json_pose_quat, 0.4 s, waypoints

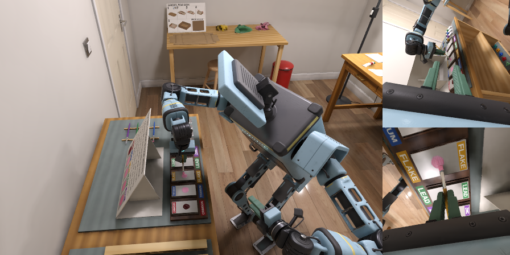R 462 -172 93, -9 -16 -98, 87 -49 0, 8. L 416 231 192, -13 -97 -21, -12 22 -97, 28. Base. Camera 887 565 972, -42 -65 -63, -83 55 -1
{"right": {"position": [0.462, -0.172, 0.093], "rotation": [0.047, 0.860, 0.502, -0.080], "gripper": 0.008}, "left": {"position": [0.416, 0.231, 0.192], "rotation": [0.089, 0.005, -0.777, 0.623], "gripper": 0.028}, "base": [0.000, 0.000, 0.000]}

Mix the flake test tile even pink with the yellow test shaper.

{"right": {"position": [0.462, -0.153, 0.093], "rotation": [0.048, 0.860, 0.502, -0.080], "gripper": 0.007}}
